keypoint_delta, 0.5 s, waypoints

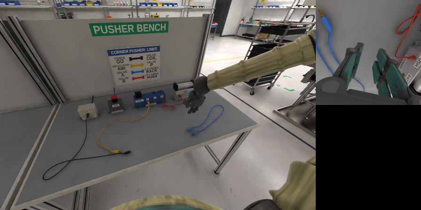R 212 497 584, 0 93 36, -20 -35 91, 31. Base. Camera 1426, 0 63 78, 100 0 0

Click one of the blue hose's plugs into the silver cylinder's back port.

R506522476520499424481533413 B500500500
